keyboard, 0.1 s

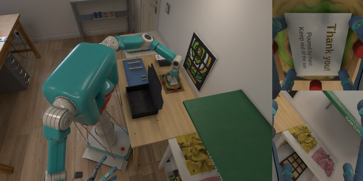R -85 672 117, 78 10 62, 62 5 -79, 126, tips 0 -73 123, 72 0 123, 0 72 123, -72 0 123. L 321 1017 923, 0 100 -1, 56 0 83, 107, tips 0 61 124, 59 0 124, 0 -59 123, -59 0 123. Base. Camera 1058, 0 78 62, 100 0 0

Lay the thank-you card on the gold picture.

L> a1 f2 x15
